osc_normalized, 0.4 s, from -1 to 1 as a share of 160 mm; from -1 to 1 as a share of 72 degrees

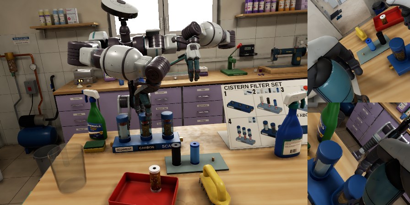R 667 115 163, 0 1 -100, -88 -47 0, 53, tips 24 19 153, 31 93 155, 5 92 155. L 507 369 295, 0 -1 -100, -100 -2 0, 46, tips 21 -25 153, 30 -91 155, 6 -91 154. Base. Camera 1613 166 522, -95 0 -31, 2 100 -7

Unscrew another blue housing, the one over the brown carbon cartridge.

[0.001, -0.005, 0.000, -0.006, 0.000, -0.323, -0.08, -0.009, -0.034, 0.000, -0.007, 0.039, 0.000, 0.000, 0.043, 0.000, 0.000, 0.000, 0.000, 0.000, 0.000, 0.000, 0.23, 0.000, 0.000, 0.000, 0.000, 0.000, 0.000, 0.000, 0.000, 0.000, 0.000, 0.000, 0.000]
